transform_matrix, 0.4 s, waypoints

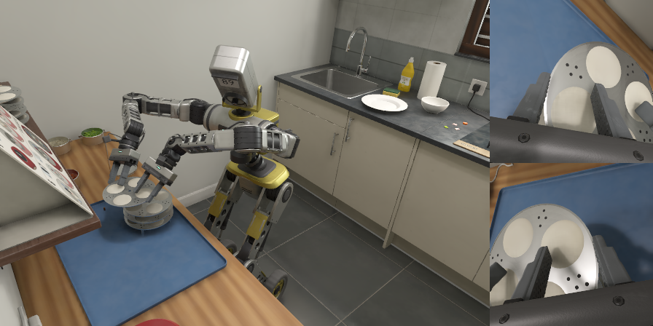R 520 -187 180, 68 27 -68, 9 -95 -29, 48. L 507 -54 181, 73 -12 -67, 11 -95 30, 48. Base. Camera 1098 818 931, -68 -51 -52, -61 79 3
right matrix: 0.723 0.087 0.685 0.520 -0.142 -0.952 0.271 -0.187 0.676 -0.293 -0.676 0.180; gripper: 0.048
left matrix: 0.677 0.112 0.728 0.507 0.290 -0.949 -0.124 -0.054 0.677 0.295 -0.675 0.181; gripper: 0.048
base: 0.000 0.000 0.000

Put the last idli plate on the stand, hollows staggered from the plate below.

right matrix: 0.735 0.165 0.657 0.466 -0.089 -0.938 0.335 -0.169 0.672 -0.305 -0.675 0.172; gripper: 0.046
left matrix: 0.659 0.160 0.735 0.445 0.334 -0.938 -0.095 -0.047 0.674 0.308 -0.671 0.172; gripper: 0.046
